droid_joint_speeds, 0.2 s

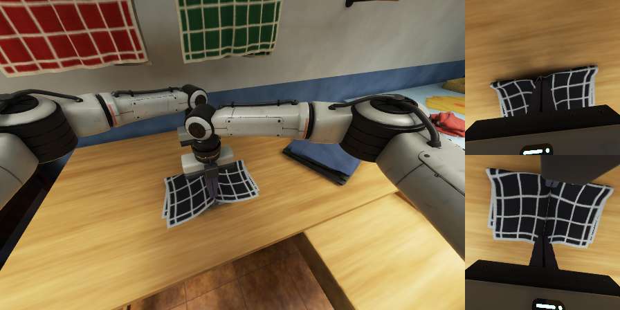R joints 94 1 -99 79 96 -82 59, 444 62 860, 0 0 -100, 32 -95 0, 2. L joints 95 15 -104 62 101 -81 -116, 576 107 858, 0 0 -100, 32 -95 0, 2. Torso joints 311. Base. Head 0 42. Camera 153 0 1286, 74 0 -67, 0 -100 0

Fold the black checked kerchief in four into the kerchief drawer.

[0.05, 0.02, 0.05, 0.01, 0.04, -0.06, 0.00, 1.00, 0.05, -0.02, 0.04, -0.03, 0.02, -0.10, -0.04, 0.99, 0.000, 0.000, 0.000, 0.00, 0.00, 0.00]
